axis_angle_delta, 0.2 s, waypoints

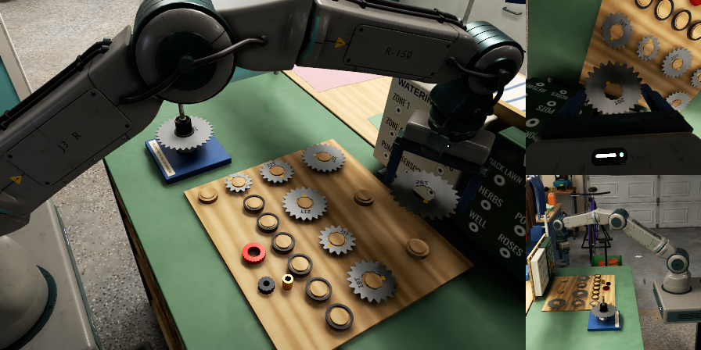R 692 -200 1014, -1 2 -100, -46 89 2, 102. Base. Camera 230 -464 1461, 39 63 -67, 86 -51 1

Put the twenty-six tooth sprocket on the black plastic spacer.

position: -2.6 5.0 2.7; rotation: 0.08 0.15 -0.99 6.6; gripper: 9.4
base: 0.0 0.0 0.0
